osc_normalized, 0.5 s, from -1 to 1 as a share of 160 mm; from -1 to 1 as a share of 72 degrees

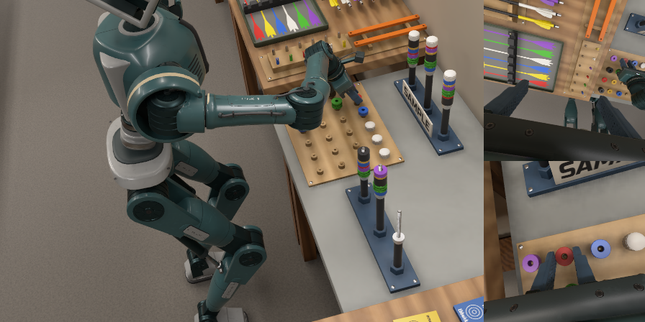R 562 6 821, 48 2 -88, 0 -100 -2, 28. L 508 303 1176, 0 0 -100, 0 -100 0, 110. Base. Camera 139 -1327 2049, 3 70 -72, 97 -20 -16

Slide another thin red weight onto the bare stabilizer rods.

[-0.092, -0.435, 0.378, 0.000, 0.000, 0.000, 0.69, 0.000, 0.000, 0.000, 0.000, 0.000, 0.000, -1.00, 0.000, 0.000, 0.000]
